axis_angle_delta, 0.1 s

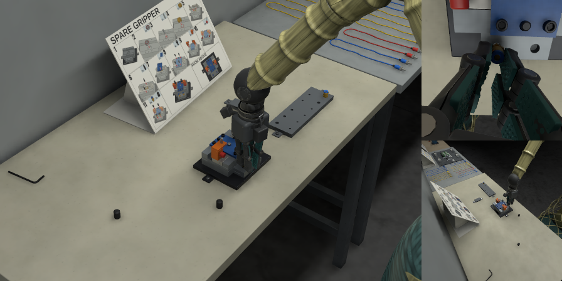R 748 -187 65, 0 0 -100, -6 -100 0, 13. Base. Camera -152 729 1164, 59 -51 -63, -66 -75 0

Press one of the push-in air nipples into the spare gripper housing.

position: 0.0 0.0 -0.8; rotation: -0.57 -0.81 -0.10 0.1; gripper: 0.0
base: 0.0 0.0 0.0
